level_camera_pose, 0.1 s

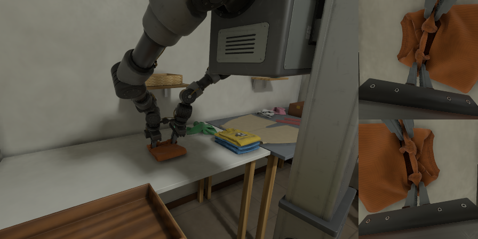R -36 429 990, -29 92 27, -45 -38 81, 7. L -140 429 933, -7 92 38, 45 37 -81, 8. Base. Camera 1234, 0 29 96, 100 0 0
R491607497471592527455462581007 L465607483493592538545537419008 B500500500

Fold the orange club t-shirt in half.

R491608498471592527455462581018 L465608484493592538545537419019
